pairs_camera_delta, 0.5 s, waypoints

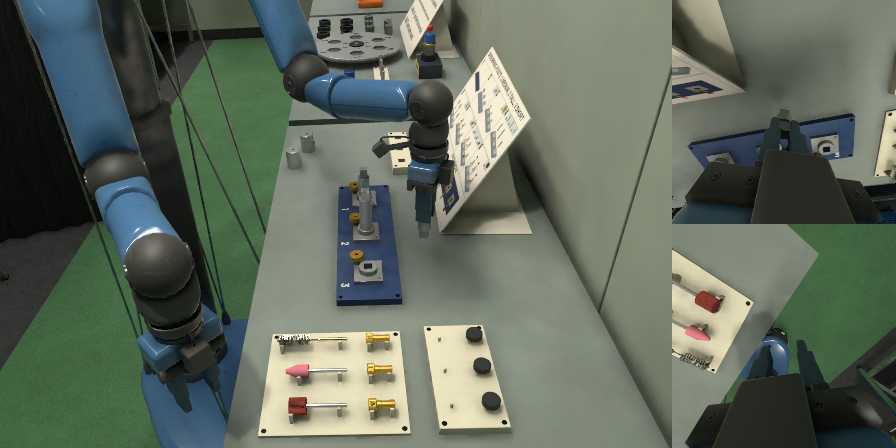R -192 230 768, 6 82 57, -72 43 -54, 36. L 172 -22 1068, 5 82 57, -41 54 -74, 15. Base. Camera 707, -5 -82 -57

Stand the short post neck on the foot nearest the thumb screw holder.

R: position x=+0 y=+0 z=+0 | L: position x=-92 y=+28 z=-52 rotation rx=-1.4 ry=-15.4 rz=-10.9 grip=-15
